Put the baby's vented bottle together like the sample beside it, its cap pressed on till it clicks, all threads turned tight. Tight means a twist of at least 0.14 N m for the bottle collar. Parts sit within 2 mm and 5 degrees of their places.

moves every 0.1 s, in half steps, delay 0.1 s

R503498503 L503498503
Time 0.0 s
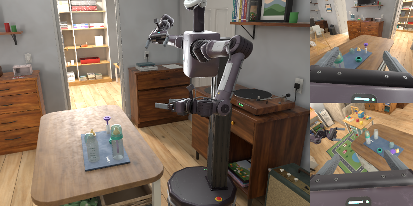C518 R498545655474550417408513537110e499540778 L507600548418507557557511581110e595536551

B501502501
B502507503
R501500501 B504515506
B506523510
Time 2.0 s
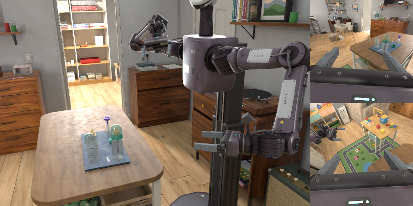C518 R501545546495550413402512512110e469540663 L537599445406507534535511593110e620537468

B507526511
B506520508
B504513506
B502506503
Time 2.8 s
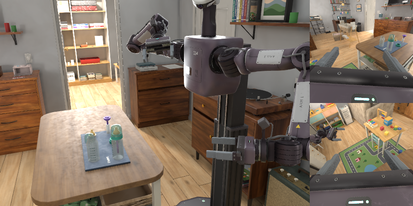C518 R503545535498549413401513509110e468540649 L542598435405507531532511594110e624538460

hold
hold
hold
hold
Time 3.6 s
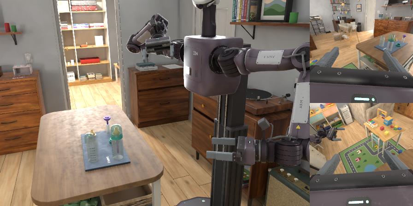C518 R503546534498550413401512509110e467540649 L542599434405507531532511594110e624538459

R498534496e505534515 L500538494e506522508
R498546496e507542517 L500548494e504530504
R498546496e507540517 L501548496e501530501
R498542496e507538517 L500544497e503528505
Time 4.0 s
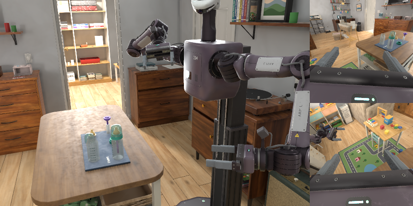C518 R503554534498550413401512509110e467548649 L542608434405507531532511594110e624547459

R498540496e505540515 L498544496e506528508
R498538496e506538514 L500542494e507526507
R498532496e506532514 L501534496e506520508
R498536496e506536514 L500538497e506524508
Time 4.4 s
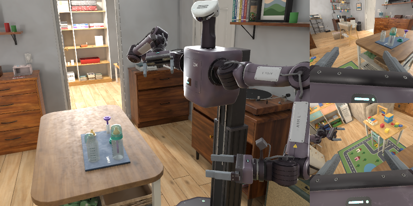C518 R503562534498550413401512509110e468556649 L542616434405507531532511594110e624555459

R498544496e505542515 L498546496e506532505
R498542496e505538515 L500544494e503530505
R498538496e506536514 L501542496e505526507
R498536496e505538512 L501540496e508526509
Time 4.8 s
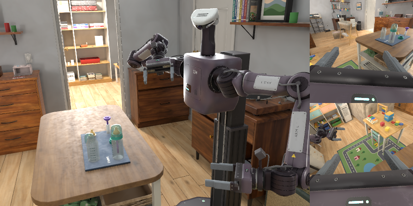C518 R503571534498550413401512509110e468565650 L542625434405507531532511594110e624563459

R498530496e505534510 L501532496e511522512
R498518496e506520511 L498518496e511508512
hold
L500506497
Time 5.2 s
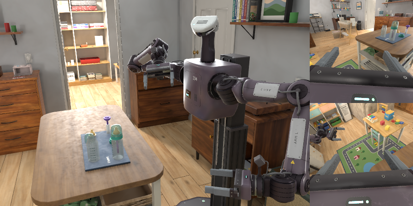C518 R503575534498550413401512509110e468570649 L542629434405507531532511594110e625568460

hold
hold
R497504497 L497506497
R490510505504504498500 L490508505500502500500
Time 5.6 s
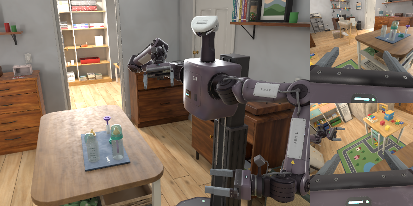C518 R503575534498550413401512509110e468570649 L542629434405507531532511594110e624568460

R480518517507506495500 L478510515500504497500
R460534536512512492500 L456514531501504496500
R439548553518520489500 L437518546500506494500
R431554562519524488500 L425520557498510493500
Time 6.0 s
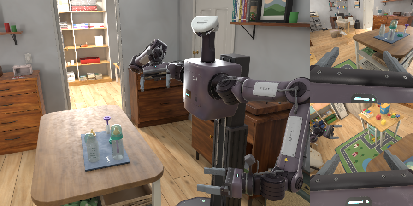C518 R494582542493557418403517520110e471572658 L533631441407509535536510593110e621564458

R430556566521524489460 L421522561498510493500
R429556568519526490460 L420522563500510494500
R427556567519528490460 L419522561500510494478
R427558567519530490500 L420522560500512494500
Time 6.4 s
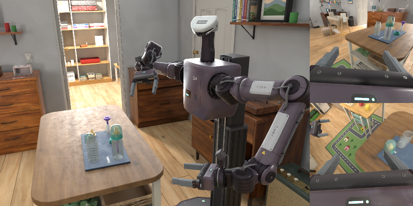C518 R479594558483569430411520541110e479576670 L515635456410514542543510590110e616565455

R427556567518530492500 L420520560500512494500
R428556569518530495465 L420520563500510494500
R428556569517530496500 L420520563500510494500
R428554569514532496500 L420520563500510494500
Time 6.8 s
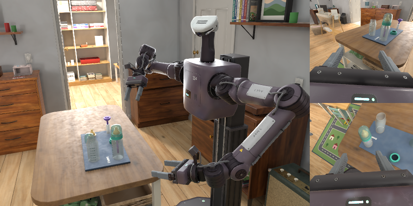C518 R463606575472579445424518563070e486578678 L497639471415517550552508585088e609572450

R428554569513532498500 L419520561500510494500
R428554569513534501500 L419520561501510496500
R426554568513534501500 L420520560501512496500
R428554569511532502500 L420520560501512496500
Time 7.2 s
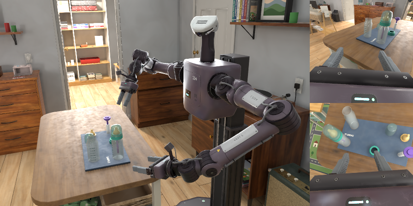C518 R447618591461583461443512581061e492580683 L479643486420520557559506580088e599586446

R426552571510534504500 L419520561501510496500
R429552571509534505500 L419520564500510497500e422552497
R429552568507532507500 L419518561501510499500
R430548566507532507500 L419518561503510497500
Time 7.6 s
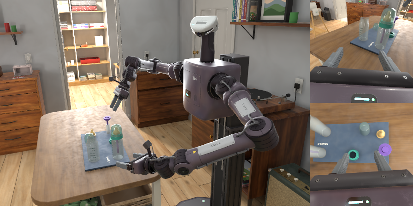C518 R431629608451584478465504594061e496581686 L461646500426521564566504575088e581599446

R438542560506530508500 L421520561503512497500
R456532541505520507500 L420518560501512499500
R473520524502512504500 L421520561501510499500
R486510509500506503500 L426518560503510497500
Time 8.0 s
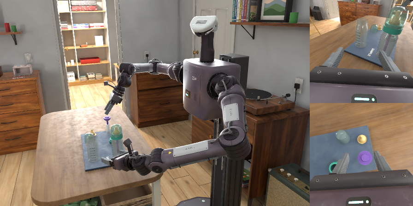C518 R421636618444582489481500598061e497582686 L443650515432521571572502569088e561608451

L432516552503508497500
L451512537501506499500
L471510520
L486506506500502500500
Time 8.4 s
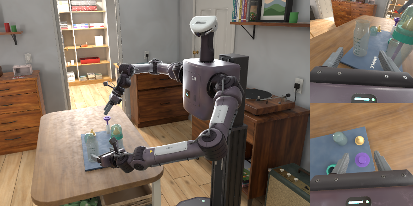C518 R420637619444582489482500598061e497582686 L432652524436521574576500565088e549611458

hold
hold
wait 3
R498504493 L497506495
hold
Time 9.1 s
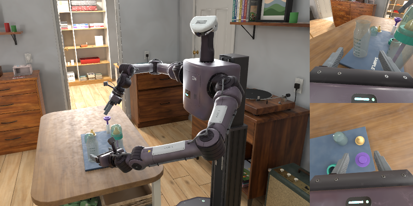C518 R421636619444582489481500598061e497582686 L432652524437521575576500565088e548611458

hold
hold
R500512497
R501522499
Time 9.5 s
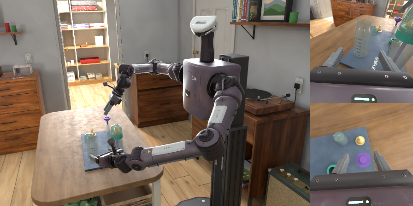C518 R420637618443582489481500598061e497582686 L432653524437521575576500565088e548611458

R500528500
R500532500501502499480
R500530500
R500524497500500500500
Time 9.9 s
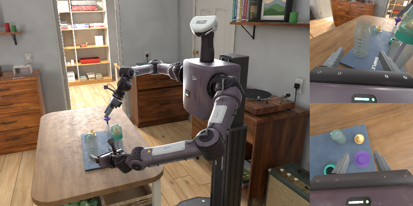C518 R421643619444582490482500598061e498583687 L432653524437521575576500565088e548611458

R498512496
hold
hold
R498490496500498500500
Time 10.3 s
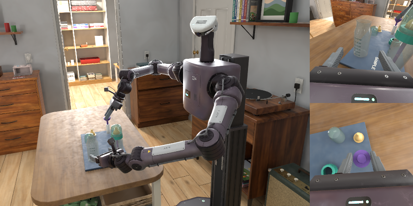C518 R421645619444582490482500598043e498583687 L432653524437521575576500565088e548611458

R500474494
R500448494500496500500
R500424494501492499500
R498410490501490499500
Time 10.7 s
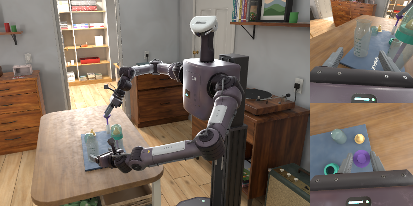C518 R421634619444582488478500598042e498581687 L432653524437521575576500565088e548611458

R499410480501490499500e493482496 Le496500502
R497428465501492499500
R496450448500492500500e472488480
R497464441500492500500e475474480 Le496496502
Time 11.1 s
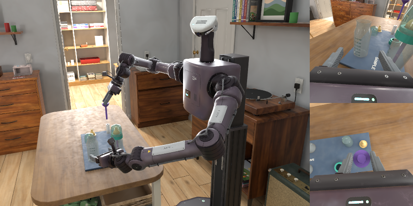C518 R421618614445582485472500596042e491579682 L432653524437521575576500565088e548611458

R496474424500492500500e468464469
R494484404500490500500e459468458
R495492394500490500500e459468453
R495496391499490499500e465458450
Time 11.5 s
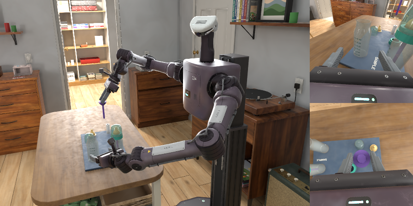C518 R420613596446582481465499594042e480571670 L432653524437521575576500565088e548611458

R495498394500490500500e470452446
R495498397500490500500e475448443
R497498395500490500500e479448439
R494498396500492500500e479464433
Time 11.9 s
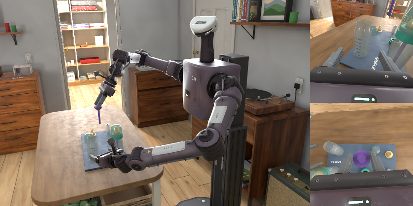C518 R419612573448582477459500591042e472558654 L432653524437521575576500565088e548611458

R495498394499492501500e479482433
R494498396499490501500e483488434
R496498402499490501500e486494437
R496498414500492500500e491498444
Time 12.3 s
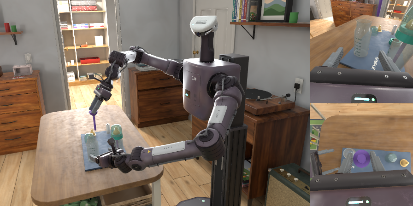C518 R418611550450582473452499588042e467554636 L432653524437521575576500565088e548611458

R496498435500494500500
R498500460
R498502482499498501500
hold
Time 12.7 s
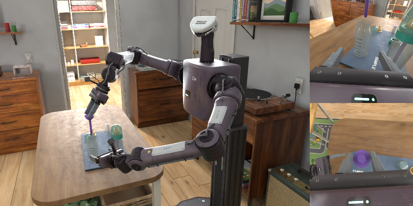C518 R418611538450582471449499586042e467554627 L432653524437521575576500565088e548611458

hold
hold
R500514494
R498526496
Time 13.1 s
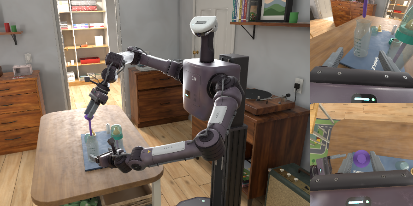C518 R417612538450582471449500586042e467554628 L432653524437521575576500565088e548611458

R497548497
R497566497
R499576499
R499572499
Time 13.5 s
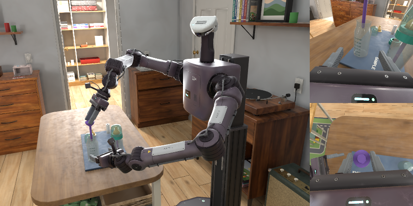C518 R417622538450582471449500586042e465560628 L432653524437521575576500565088e548611458

R500560497
R498544496
R498532496
R500524497500500500516
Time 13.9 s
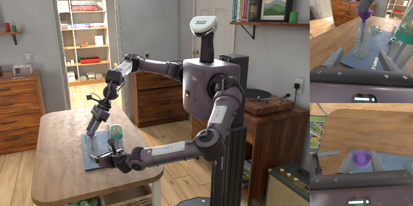C518 R417634538450582471449500586042e464565628 L432653524437521575576500565088e548611458

R500520497
R497518497
hold
R500506497
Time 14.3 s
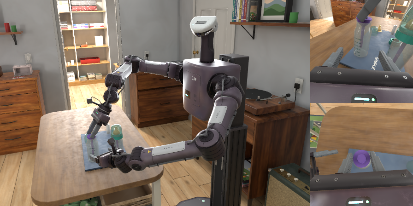C518 R417638538450582471449500586047e463567628 L432653524437521575576500565088e548611458

hold
hold
hold
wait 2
R497488497501502499500e502488507
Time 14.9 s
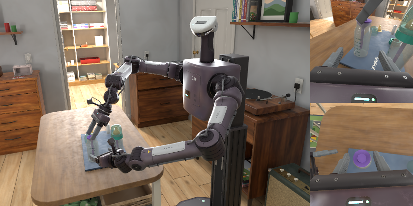C518 R417638538450582471449500586058e463567628 L432653524437521575576500565088e548611458

R497474503501508499500e505478510
R492468527500516497500
R482476559501522496500
R472496585501526496500
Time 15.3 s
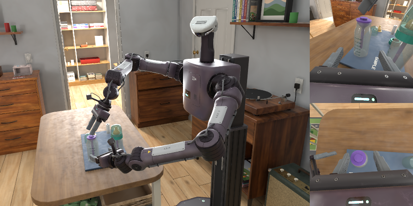C518 R416631545449583477459500591058e464563631 L432653524437521575576500565088e548611458

R470520597503526497488
R469532601503524497500
R469534601501522499500 L498504496
R472534601501522499500e520512574
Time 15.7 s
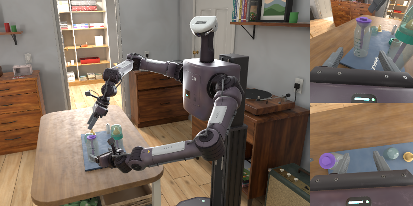C518 R409636568447584487477500597058e466566644 L432653524437521575576500565088e548611458

R472532601500524500500
R470532599501524501500
R469534601501522501500
R469536601501522501500
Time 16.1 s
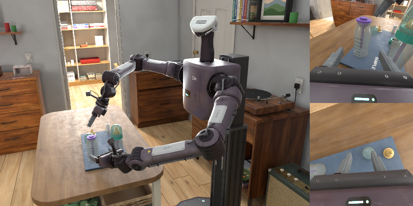C518 R403643591445584497494500600046e471569656 L432653524437521575576500565088e548611458

R472536598500524503500
R475542588500524503500e525514544
R479548572500522503500
R487544539500516503500
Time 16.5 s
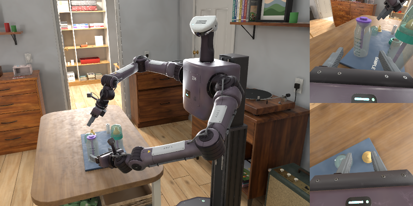C518 R398652611444583506512500599046e475573664 L432653524437521575576500565088e548611458

R494536510501510501500
R498522496501504501500
hold
hold
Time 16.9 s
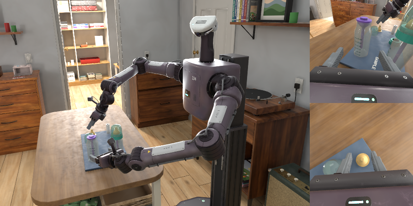C518 R397657613444582509516500599046e474575663 L432653524437521575576500565088e548611458

hold
hold
R500514497
R500528497
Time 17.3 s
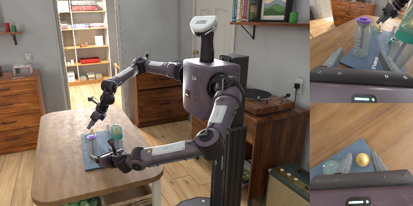C518 R397658613443582509516500599046e474575663 L432653524437521575576500565088e548611458

R500540500
R499546499500500500483
R500540497
R500528497
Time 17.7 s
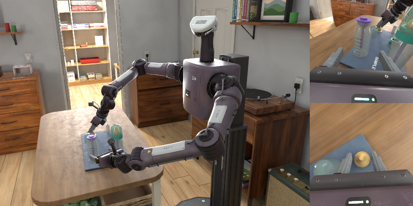C518 R397667613444582509516500599046e473578662 L432653524437521575576500565088e548611458

R500514497
hold
hold
hold
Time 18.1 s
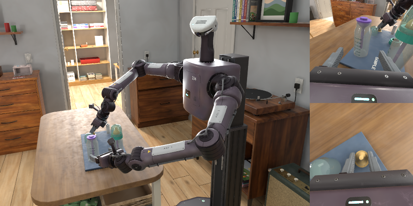C518 R397668613443582509516500599030e473579662 L432653524437521575576500565088e548611458

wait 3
R498490496
R500474494500496500500
R501450490501492499500
R505432480501488499500
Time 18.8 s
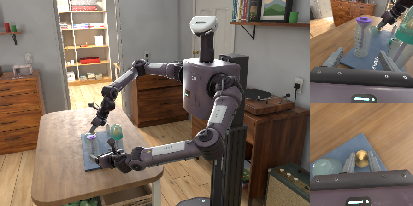C518 R398664613444582508514500599030e474577663 L432653524437521575576500565088e548611458

R511434451500484497500e504470504
R517444424500482497500
R522454410501484499500
R524466404501484499500
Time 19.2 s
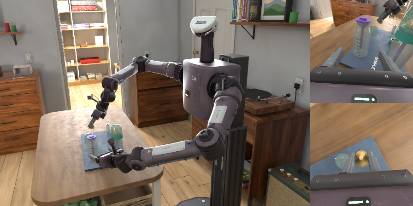C518 R401650601444583501502500600030e472571659 L432653524437521575576500565088e548611458

R524470404500484500500
R524470404500484500500
R524470404500484500500
R524470401500486500500e487478454
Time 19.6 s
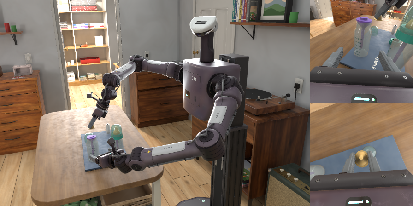C518 R406642580444583494489500599030e467568648 L432653524437521575576500565088e548611458

R524472401500486500500
R524470401500484500500
R526472402500484500500
R523472405499484501500
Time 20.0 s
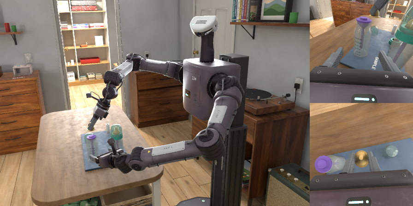C518 R412635558445583488478500598030e464564633 L432653524437521575576500565088e548611458

R522476410499484501500
R521484419500486503500
R513500447500490503500
R504514474500494500500
